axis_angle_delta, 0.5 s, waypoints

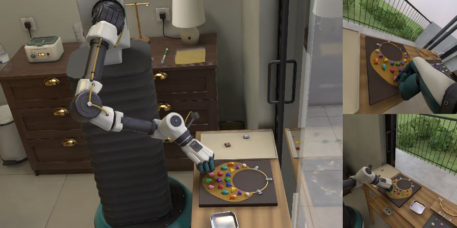R 299 -508 41, 18 -3 -98, 65 -75 14, 0, tips 21 44 80, 18 45 123, 6 43 74, -10 40 67, -22 39 60. Base. Camera 147 -1714 1086, 3 84 -54, 99 -10 -10

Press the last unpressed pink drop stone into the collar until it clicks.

position: -0.3 -0.4 -1.2; rotation: 0.72 0.61 -0.32 0.9; thumb: 0.0 0.0 0.0; index: -0.1 0.3 0.1; middle: 0.0 0.0 0.0; ring: 0.0 0.0 0.0; little: 0.0 0.0 0.0
base: 0.0 0.0 0.0
